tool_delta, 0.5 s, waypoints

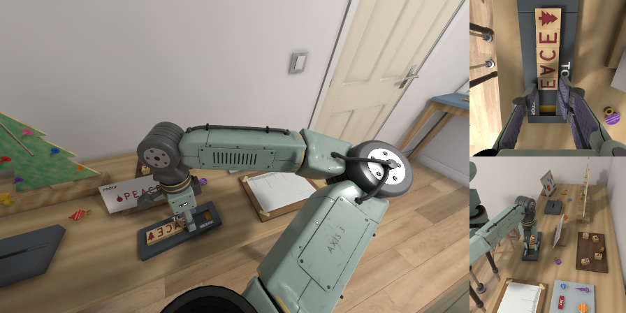R -128 409 233, 0 100 0, -45 0 90, 38. Base. Camera 446, 0 63 78, 100 0 0

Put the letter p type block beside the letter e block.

R495519405488498498500 B500500500
